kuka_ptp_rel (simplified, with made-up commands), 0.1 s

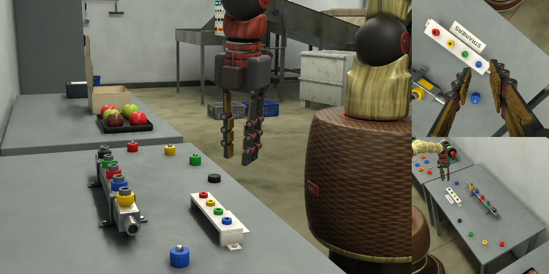R joints -32 -13 78 56 -5 62 -8, 494 265 1000, -1 -9 -100, -68 73 -6, 32. Torso joints 252. Camera 788 1126 1242, -25 -94 -23, -97 26 0

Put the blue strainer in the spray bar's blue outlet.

PTP_REL {A1 0.93, A2 1.27, A3 0.69, A4 -0.41, A5 1.34, A6 -2.46, A7 2.28}
